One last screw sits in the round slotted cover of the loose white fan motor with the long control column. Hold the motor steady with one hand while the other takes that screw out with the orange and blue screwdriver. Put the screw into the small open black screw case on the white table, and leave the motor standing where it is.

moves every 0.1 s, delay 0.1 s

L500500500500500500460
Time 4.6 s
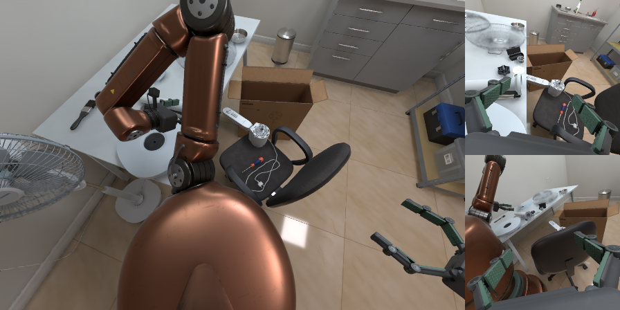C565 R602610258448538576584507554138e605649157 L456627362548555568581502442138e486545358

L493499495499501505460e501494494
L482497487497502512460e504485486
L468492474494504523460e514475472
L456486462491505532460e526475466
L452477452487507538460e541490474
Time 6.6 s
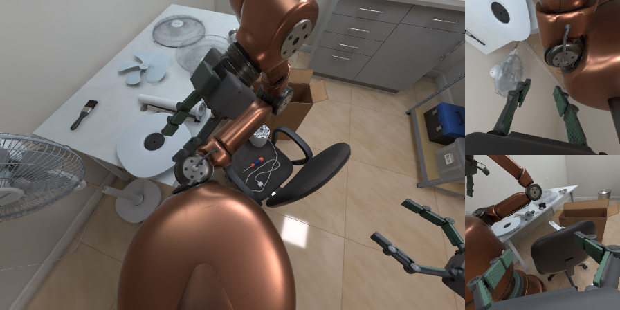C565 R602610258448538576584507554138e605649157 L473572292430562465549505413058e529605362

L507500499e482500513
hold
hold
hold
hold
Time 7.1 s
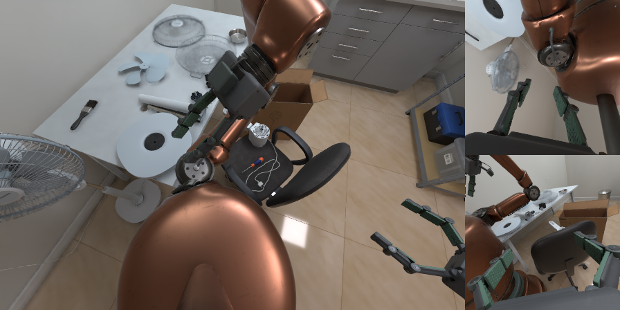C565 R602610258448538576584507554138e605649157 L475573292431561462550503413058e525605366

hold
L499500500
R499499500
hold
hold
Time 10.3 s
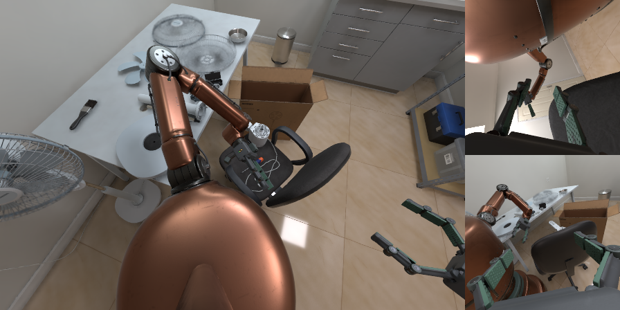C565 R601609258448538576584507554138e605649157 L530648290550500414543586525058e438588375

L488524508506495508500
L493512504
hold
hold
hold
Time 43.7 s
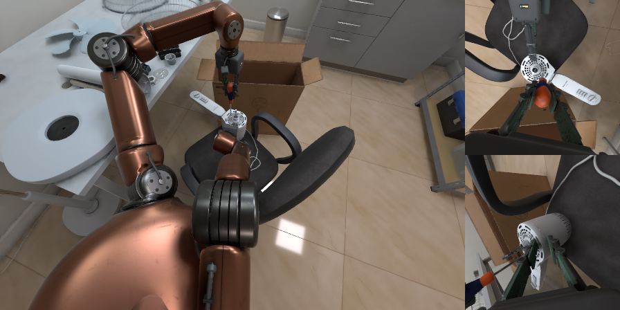C565 R502673372516568572485574434027e497569258 L497632394501600500411500545027e416573361

hold
L501501500
hold
hold
L501503501
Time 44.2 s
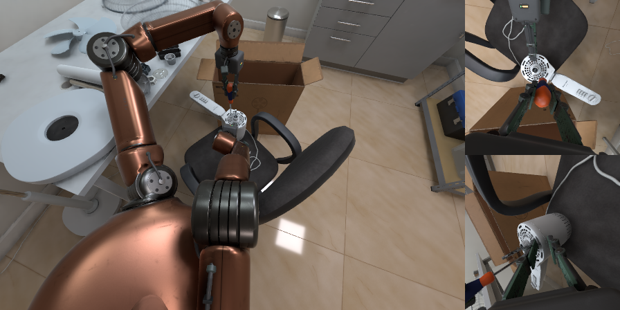C565 R501673371516568572485574434027e497569258 L496632394501600500411500545027e416573361

L501506501501501499500
L501508501
L501510501
R499512498 L501511501500493500500
L501511501500482500500
L501511502500472500500
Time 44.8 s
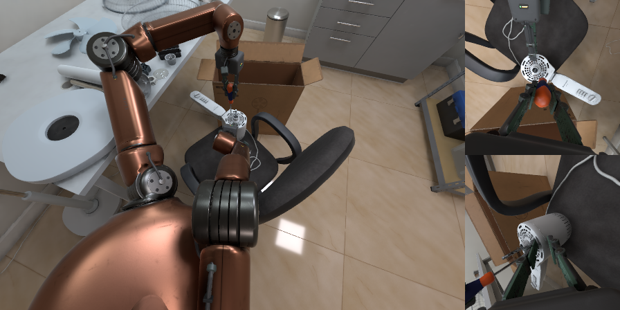C565 R502673372516568572485574434027e497570258 L497632394501600501410501544027e416573361

L501511502500467500500
L501511502500466500500
L500511501500466500500
L500511501500466499500
L500511501500466499500
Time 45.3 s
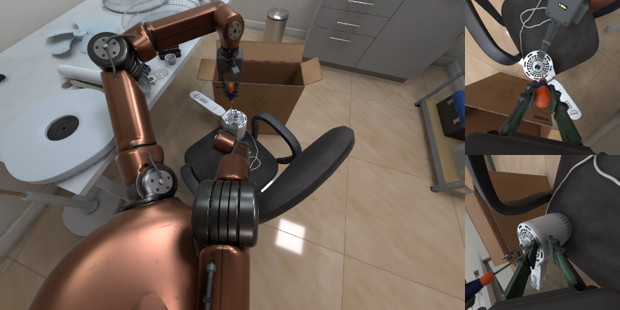C565 R502673372516567572485574434027e497570258 L497632394500600501400500498027e416573361

L501511501499467500500
L501511501499467500500
L500511501499466500500
L500511501499466500500
L500511501499466500500
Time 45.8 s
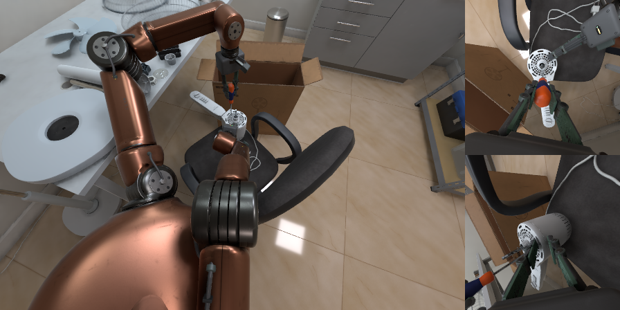C565 R502673372517567572485574434027e497570258 L497632394500600502417501444027e416573361

L500511501499466500500
L500511501499466500500
L500511501499466500500
L501511501499467500500
L501511501499467500500
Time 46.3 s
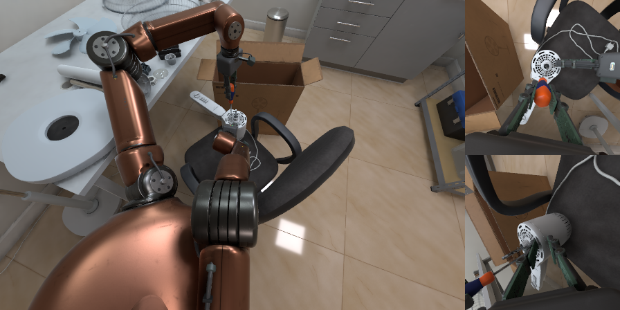C565 R502673372517567572485574434027e497570258 L497632394500600501456501410027e416572361

L501511501499466500500
L500511501499466500500
L500511501499460500500
L501511501499450500500e499503501
L501511501499440500500e500503501
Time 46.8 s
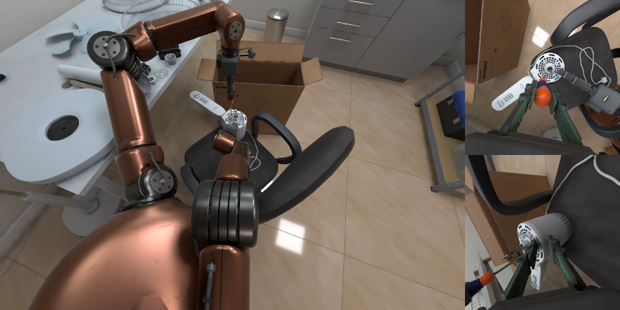C565 R502673372517567572485574434027e497570258 L497632394499600501502501400027e417572361

R499513498 L501511501499436500500e500502501
L501511501499435499500e499500500
L501511501499436499500
L501511501499436499500
L501511501499435499500
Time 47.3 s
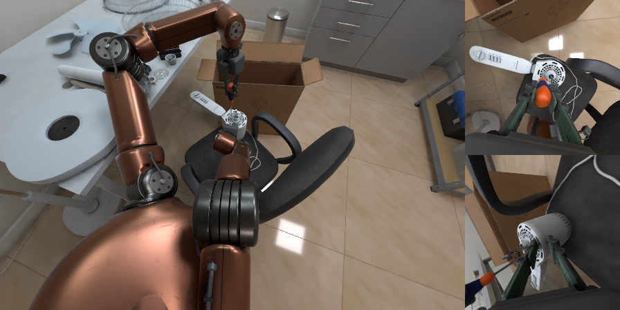C565 R502673372517567572485574434027e498570259 L497632394499600500588501452027e417574362

L501511501499435499500
L501511501499435499500
L502511502499435499500
L502511502499435499500
L502511502499435499500
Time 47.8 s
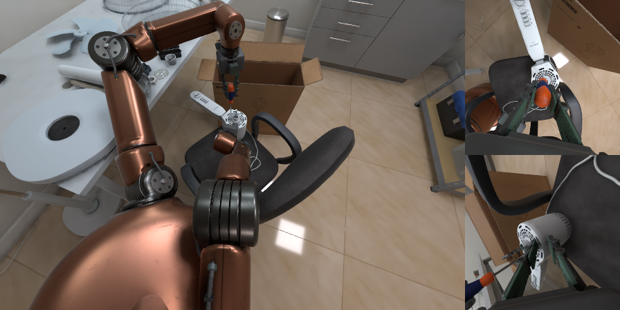C565 R502673372516567572485574434027e498570259 L497632394500600500592500538027e417573361

L501511501499436499500
L501511501500442499500
L501511501500453499500
L501511502500469499500e498500499
L501511502499484499500
